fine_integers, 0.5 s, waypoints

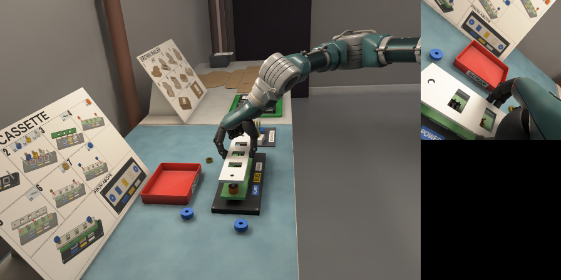R 607 -168 936, 0 0 -100, 100 -7 0, 50, tips 15 14 124, 24 79 125, 6 79 125, -10 43 56, -22 42 51. Base. Camera 542 588 1325, 16 -90 -42, -99 -13 -9
60670,-16758,93621,23006,21384,-87,5029,1546,1415,12433,2379,7940,12523,602,7948,12529,-1000,4282,5600,-2194,4195,5090,0,0,0

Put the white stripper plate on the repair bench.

60651,-16825,95539,22991,21351,-57,3558,1727,4075,11855,2263,6545,12329,625,6569,12129,-1010,4316,5585,-2160,4199,5074,13,-15,5
